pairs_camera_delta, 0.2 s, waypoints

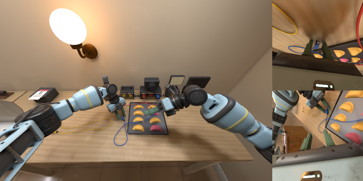R 64 109 444, -79 44 42, 53 16 83, 40. L -99 177 619, 29 89 36, 73 -45 52, 32. Base. Head 0 41. Camera 1382, 0 -75 -66

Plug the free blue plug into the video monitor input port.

R: position x=+0 y=+0 z=+0 | L: position x=-1 y=+0 z=+2 rotation rx=-2.0 ry=+2.1 rz=-0.1 | base forward=+0 left=+0 turn_left=+0.0
